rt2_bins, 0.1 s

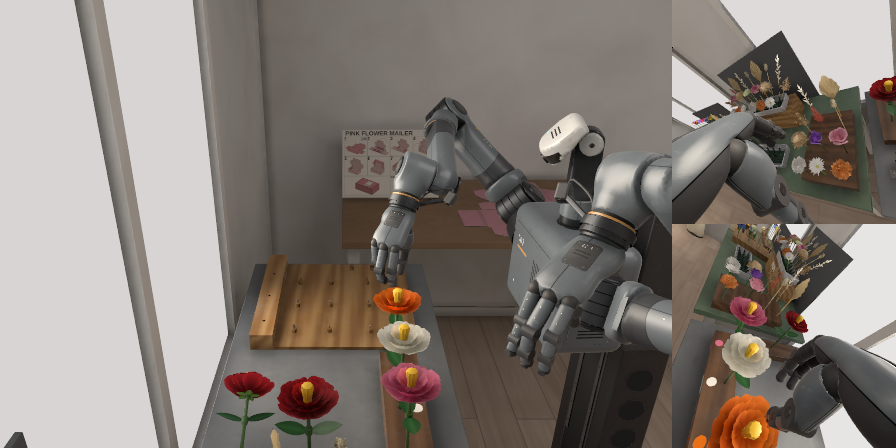R 438 50 318, 1 -1 -100, 57 82 -1, 33, tips 17 22 123, 26 71 125, 6 71 124, -13 40 66. L 299 478 472, 1 0 -100, -82 -58 -1, 96, tips 17 13 122, 29 -106 123, 6 -107 125, -18 -107 121. Base. Camera 594 1067 910, -3 -91 -42, -100 4 -1

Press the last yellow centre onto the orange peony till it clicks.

0 129 144 125 128 128 139 171 128 128 128 128 128 128 128 128 128 128 128 128 128 128 128 128 128 128 0 128 128 128 128 128 128 128 128 128 128 128 128 128 128 128
